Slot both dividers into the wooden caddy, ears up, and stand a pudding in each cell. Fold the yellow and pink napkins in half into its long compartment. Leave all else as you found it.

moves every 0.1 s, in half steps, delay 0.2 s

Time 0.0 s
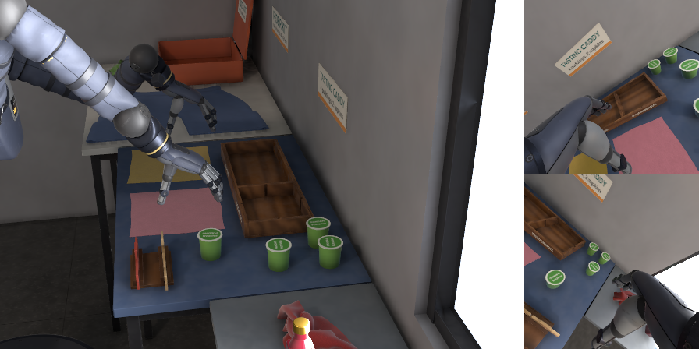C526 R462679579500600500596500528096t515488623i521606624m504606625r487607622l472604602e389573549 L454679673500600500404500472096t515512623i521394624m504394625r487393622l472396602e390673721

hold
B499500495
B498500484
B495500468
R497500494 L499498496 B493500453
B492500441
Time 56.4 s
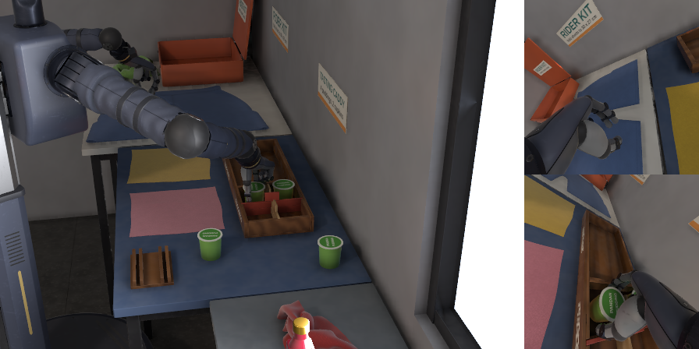C526 R495728680502600504534495594069t515505625i524589626m506589626r490541559l478541553e462647587 L404700806500600500423500436022t515472624i524434625m507435625r490460566l478461559e304655800

R500488500r500500502l500500502
R500474500t500496499i500503499r500500502
R500456500t500498499l500500502
R499442499t500500499
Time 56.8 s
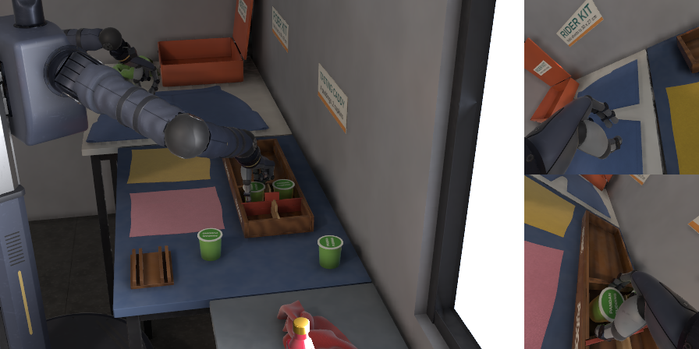C526 R495727680502600504534496594073t515503625i524591626m506591625r490540565l478540556e462647587 L404700806500600500423500436022t515472624i524434625m507435625r490460566l478461559e304655800

R492450486500498500500t500501500i500499500l500500501
R483468466500496500500
R474484442500494500500
R465496422500494500500l501500501
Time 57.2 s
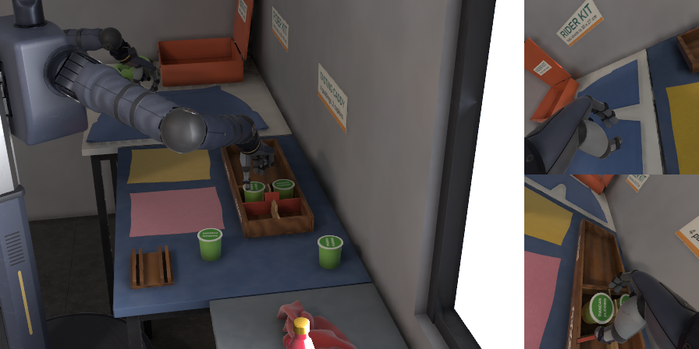C526 R494717679503600504534495594075t515502624i524592625m506591625r490540566l478540558e460642583 L404700806500600500423500436022t515472624i524434625m507435625r490460566l478461559e304655800

R460500411500492500500
R458500406501492501500l501499501
R458500406500492503500 L499500501
R460500408499490501500e438456466
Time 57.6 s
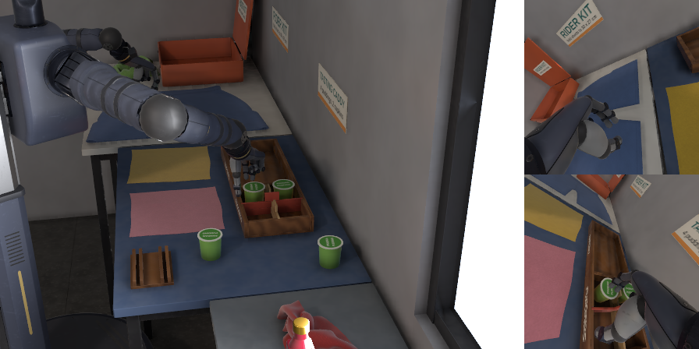C526 R487715662503600504529495596074t515502624i524591625m506591625r490540566l479540559e451630574 L404700806500600500423500436022t515472624i524434625m507435625r490460566l478461559e304655800

R460500408500490500500
R457500408501490501500
R457500408500492503500 L501498499
R460502413500492500500
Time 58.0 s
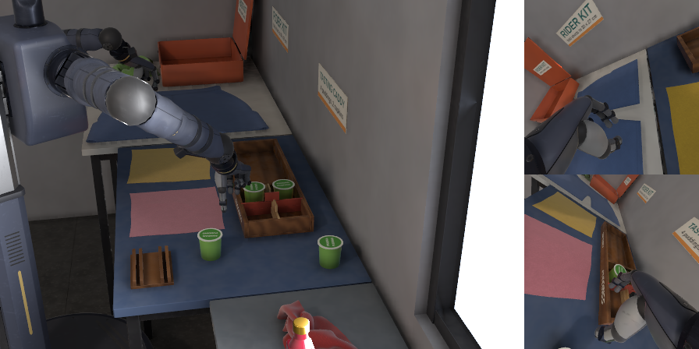C526 R479715642502600504523495597074t515502624i524591625m506591625r490540566l479539560e437619565 L404700806500600500423500436022t515472624i524434625m507435625r490460566l478461559e304655800

R468512430500492500500 L500500500
R478522452
R490526476
R499526490499498501500
